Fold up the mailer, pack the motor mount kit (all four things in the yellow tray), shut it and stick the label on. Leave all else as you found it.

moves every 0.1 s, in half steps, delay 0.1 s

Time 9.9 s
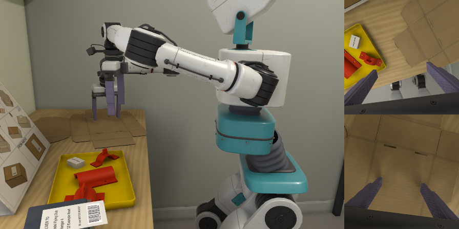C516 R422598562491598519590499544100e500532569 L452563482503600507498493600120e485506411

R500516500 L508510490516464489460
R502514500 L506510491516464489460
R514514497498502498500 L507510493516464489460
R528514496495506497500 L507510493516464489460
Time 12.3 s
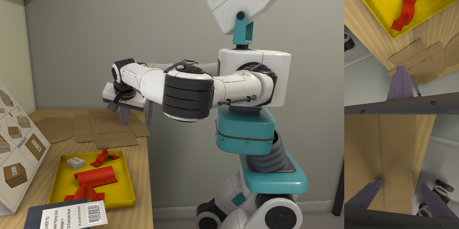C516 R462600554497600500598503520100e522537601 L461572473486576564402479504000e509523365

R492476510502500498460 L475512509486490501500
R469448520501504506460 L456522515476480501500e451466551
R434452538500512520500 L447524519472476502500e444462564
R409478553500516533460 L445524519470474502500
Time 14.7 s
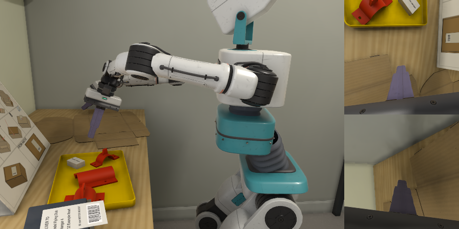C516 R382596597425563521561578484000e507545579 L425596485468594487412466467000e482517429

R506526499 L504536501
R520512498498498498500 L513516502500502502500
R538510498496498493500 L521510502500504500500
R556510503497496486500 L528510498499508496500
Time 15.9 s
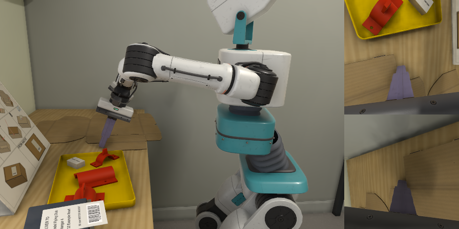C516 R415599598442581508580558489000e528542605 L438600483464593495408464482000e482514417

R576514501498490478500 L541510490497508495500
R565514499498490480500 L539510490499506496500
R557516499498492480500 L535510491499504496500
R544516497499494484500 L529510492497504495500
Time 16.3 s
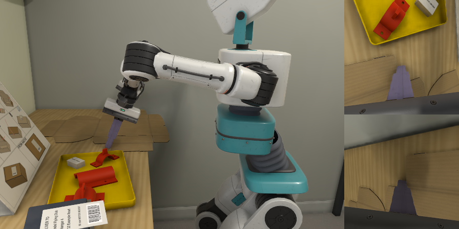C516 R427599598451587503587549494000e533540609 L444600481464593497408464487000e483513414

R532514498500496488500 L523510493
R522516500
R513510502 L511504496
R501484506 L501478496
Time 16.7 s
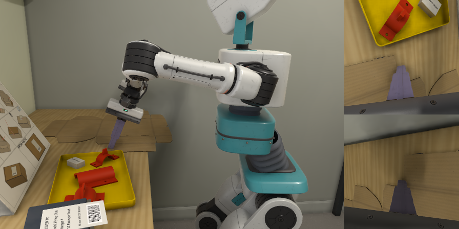C516 R430599597454589502589546496000e535540610 L446600481465594496407465488000e483513413

R492456510 L491450496
R489454506 L489454498
hold
hold
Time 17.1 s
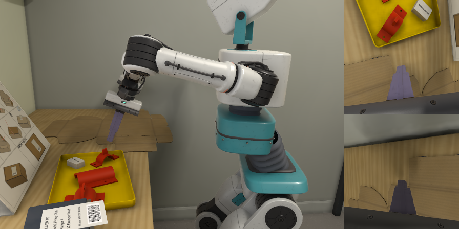C516 R429592599456590502590544496000e532537609 L445592480466594496407466488000e484510412

hold
R490516500500490488500 L498522502500498500500
R481534498499482476500 L499544504500494500500
R485540495500484480500 L500544502
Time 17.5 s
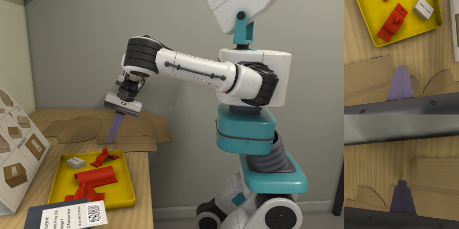C516 R427596599464593499593536502000e526537604 L445597481466594495407466487000e483512414

R497536496502490489500 L502526502
R513522495501496496500 L510512500
R521508494 L515508501500502500500
R527508492500502498500 L518508498500504498500
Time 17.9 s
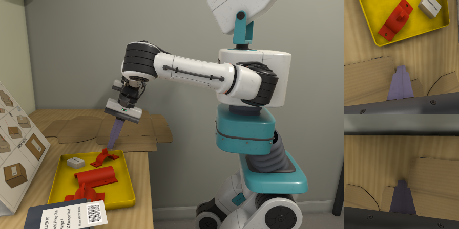C516 R428600597469595498595531506000e524538603 L445600481465593495408464486000e483513414

R524508495500504498500 L518508496501504496500
R520508496500504498500 L513508495
R516508497 L511508494499502496500
hold
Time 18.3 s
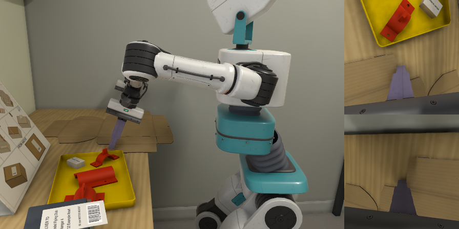C516 R431600597468595499595532504000e527538606 L446600481465594496407465488000e483513413

R506502499 L505504495
R498476502 L499476494e504480499
R487448507 L491450494
R487454507 L489456498
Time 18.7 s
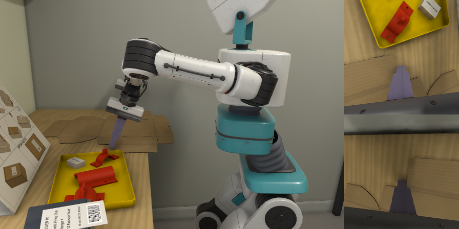C516 R430594598469595499595531504000e526536605 L446594480466594496407466488000e484510412

L496484501
L498498500
R500500500
R505498493500500500540 L500500500502500502500
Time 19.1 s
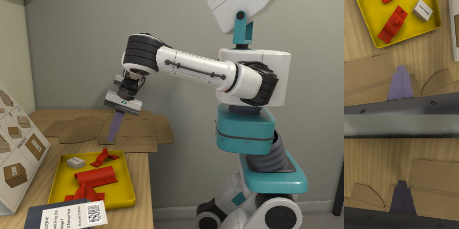C516 R429593598469595499595531504000e525535604 L445592480466594496407466488000e484509412

R527498464500496492540 L496498503514500499500
R553498430503492485540 L493496504528502496500
R566494411502490481540 L493496504534504497500
R568496411502490481540 L493494506536504497500
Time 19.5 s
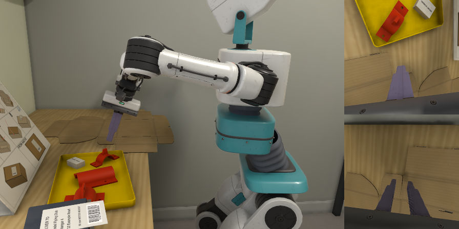C516 R439592585478597499597522509048e526534605 L444592480467594512406470484000e486512402

R568496413502490481540 L493494507536504497500
R568496411502490479531 L493494506536502497500
R568496411502488479500 L493496504536502497500
R566500413500490482500 L493498504536504497500
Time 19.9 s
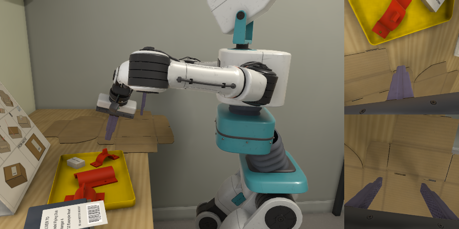C516 R454591566491600500598509517100e524534603 L442590482470588538405477479000e491519388

R554524424501492484500 L493500504534504497500
R539550439500494488500 L488502502534502497500
R520556465 L471522500536502497500
R506546489e500512498 L458538496534502497500
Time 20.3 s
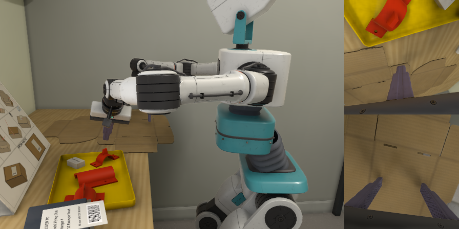C516 R462599553499600500598501521100e521538600 L439592482473575560404485476000e496528379

R500522498498500511500 L468528494520502500500
R498512500497500523500 L487510496
R498510500496500529500
R498508500494500532500 L498502502
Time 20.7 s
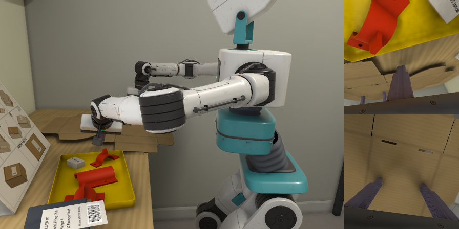C516 R463599553487599499597513521100e526537605 L435595481474570567404487476000e497534377

R498508498494500532500
R498510498495500527500 L497502507
L495506526e486496519
R496516499 L491512547e475496536
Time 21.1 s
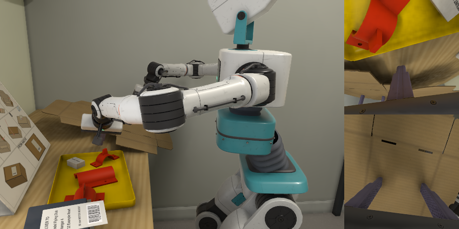C516 R463597553471596497593529521100e534538610 L435596484474570567404487476000e496534379

L491512557e472500542
L493508555e475500540
R494520499499500496500 L500506531e488500521
R494522499500500490500 L509504504e500498500
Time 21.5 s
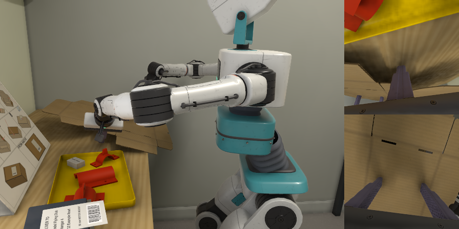C516 R463598553473596497594527521100e533538609 L434598493474570566404487475000e491534387

R495524497501500485500 L512492498e504490491
R496524499502500481500 L509480496
R496524499502500479500 L505476503
R498524498500500482500 L500480510
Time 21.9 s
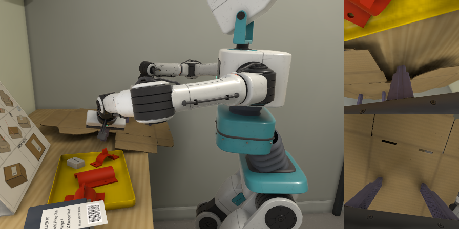C516 R463599553489599499597511521100e525537604 L436594493474570567404487475000e492531385

R498524498501500484500 L495484517
R498524498501500485500 L493484524
L492476540
L489468557
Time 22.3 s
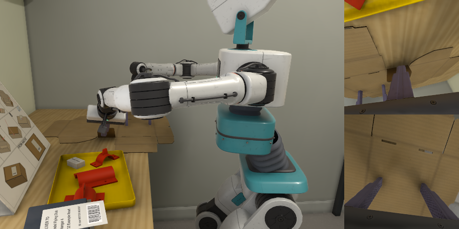C516 R462600553500600500598500521099e521537600 L435590499474570567404487476000e489530390

L490476569
R502518500500500500500 L488494574
L490516573
L491534567
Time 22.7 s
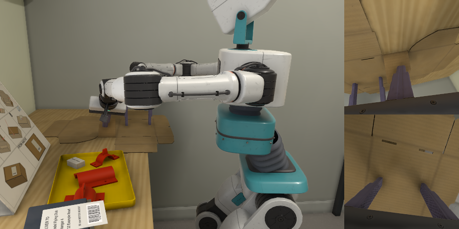C516 R462600553500600501598500521099e520537600 L433588514474570567404487476000e484529403

L492552553
L494560540
L496542521
L499512504
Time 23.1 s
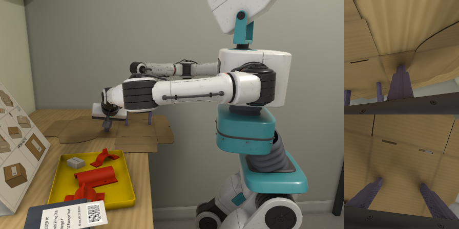C516 R462600553500600501598500521099e520537600 L432596522473569567404487475000e482534411

L501482484e502482481
L503450465e508464458
L502452469
L502482487
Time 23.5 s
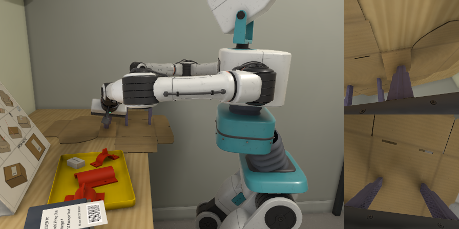C516 R462600553500600501598500521099e520537600 L432589517473570567404487475000e483529406

L500500500
hold
L499498494
L504492460
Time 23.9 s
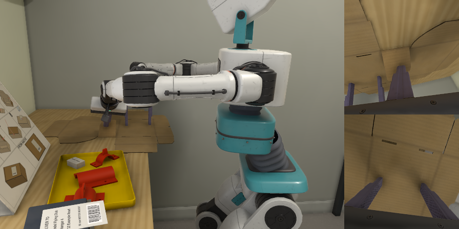C516 R462600553500600500598500521099e520537600 L433588516474570567404487476000e483529405

L511486422
L524492407
L542504416
L567510439
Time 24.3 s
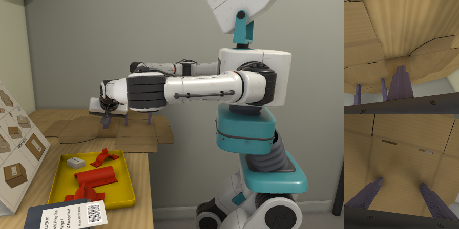C516 R462600553500600500598500521099e520537600 L438587498473569567404487475000e490528388

L588508462e536488444
L601506474500500498500e533488452
L602506477e535500452
L602510477501504496500e534508458
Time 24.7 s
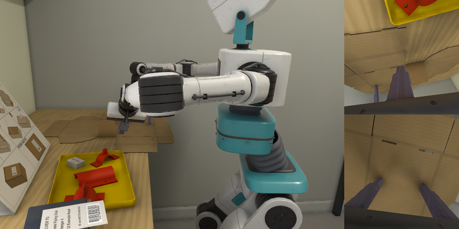C516 R462600553500600500598500521099e520537600 L459588491473569567404487475000e498526376

L602518479500508492500e533508463
L604524481501514485500e530506467
L607530483502518481500e529506472
L605532487502522477500e522510479
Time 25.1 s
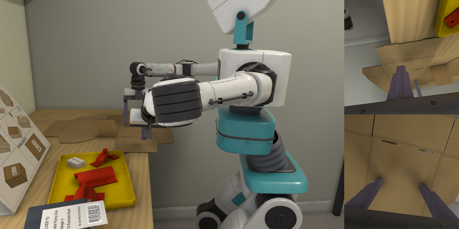C516 R462600553500600500598500521099e520537600 L482592487485570570402496483000e506528368

L599540496502522477500e509516494
L570556523501516485500
L535568552501508494500
L513576567
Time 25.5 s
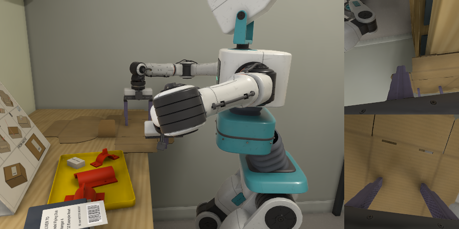C516 R462600553500600501598500521099e520537600 L497604491501570571400507495000e502534372

L505566566
L500512543
L495454517e488476511
L494428509e490452500
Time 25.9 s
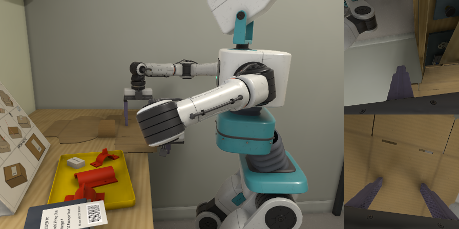C516 R462600553500600501598500521099e520537600 L498607501501570571400507495000e496539380

L495426515
L495430527
L495436536
L494450550
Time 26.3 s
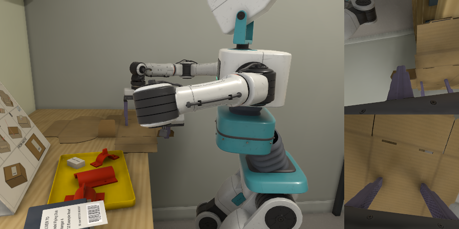C516 R462600553500600501598500521099e520537600 L497592506501570571400507495000e492531384

L490466563e466478562
L490486571
L490504571
L489524567
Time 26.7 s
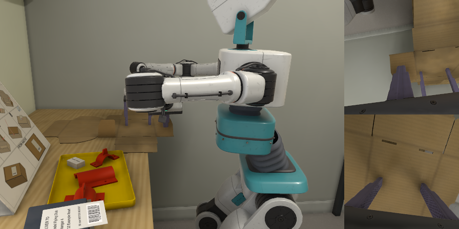C516 R462600553500600501598500521099e520537600 L496588520501571571400507495000e485529399

L490540559
L493556544
L494562532e497540533
L497542517e499526516
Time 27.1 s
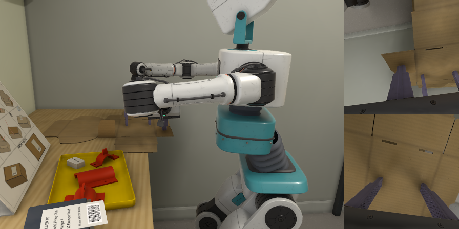C516 R462600553500600501598500521099e520537600 L495598530502571571400507495000e483537409

L497512505e500508502
L499474486e502480479
L501442463e506456458
L506438438
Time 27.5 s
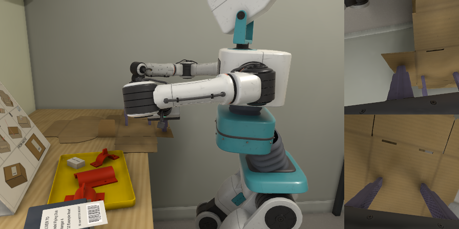C516 R462600553500600500598500521099e520537600 L495593527501570571400507495000e483533405

L510454420
L510478408
L512498408
L509506441e532492445
